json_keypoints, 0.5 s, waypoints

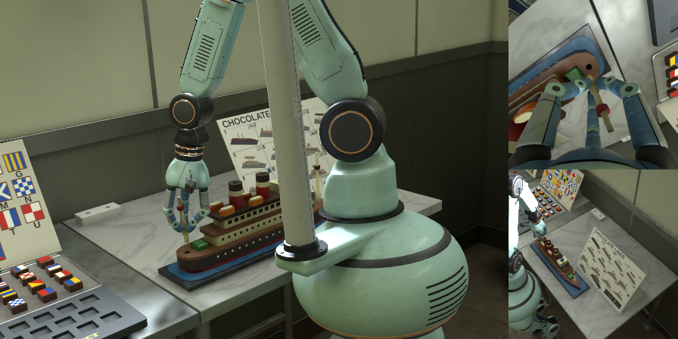R 265 227 939, 6 14 -99, 86 49 12, 8, tips 0 -11 146, 10 6 146, -12 7 146. Base. Camera -773 849 1430, 75 -59 -30, -63 -77 -6
{"arm": {"points": [258.0, 210.0, 1057.3, 252.6, 220.4, 937.0, 277.1, 234.3, 940.5], "thumb": [0.0, -11.1, 145.9], "index": [9.9, 5.7, 145.9], "middle": [-12.4, 6.6, 146.0]}, "base": [0.0, 0.0, 0.000]}

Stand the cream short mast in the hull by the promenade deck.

{"arm": {"points": [248.9, 210.9, 1047.7, 246.4, 223.5, 927.9, 263.6, 233.4, 930.3], "thumb": [0.0, -0.8, 140.4], "index": [-4.8, -1.5, 137.6], "middle": [2.9, -2.9, 136.1]}, "base": [0.0, -0.4, 0.000]}
